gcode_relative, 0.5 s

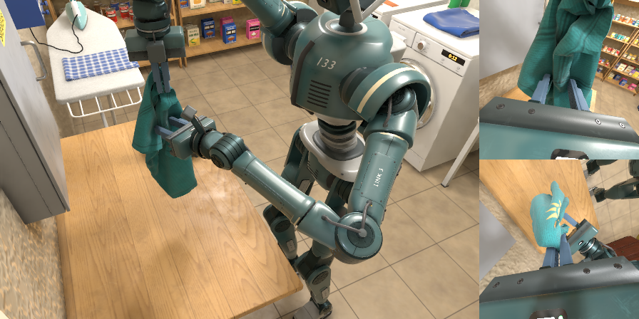R 499 -6 511, 0 1 -100, -97 26 0, 5. L 502 -27 388, 39 -91 -18, -92 -39 1, 36. Base. Camera 641 690 928, -31 -67 -68, -91 42 0

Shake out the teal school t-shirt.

T1 G91 G1 X0.0 Y0.0 Z0.0 A0.0 B0.0 C0.0 S0.0
